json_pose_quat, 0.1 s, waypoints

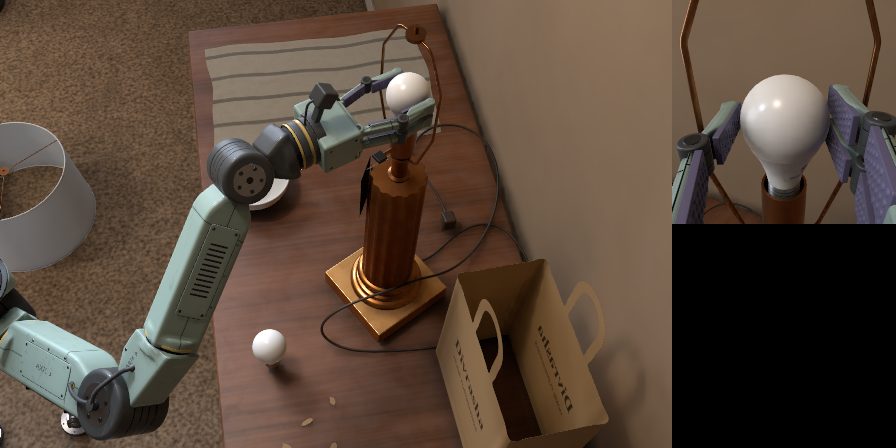R 900 37 559, 93 36 -1, 36 -93 1, 62. Camera 695 -623 1338, 9 52 -85, 99 -16 0
{"arm": {"position": [0.900, 0.037, 0.559], "rotation": [0.126, -0.698, -0.131, -0.693], "gripper": 0.062}}

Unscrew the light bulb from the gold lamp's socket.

{"arm": {"position": [0.898, 0.038, 0.560], "rotation": [0.033, -0.706, -0.033, -0.707]}}
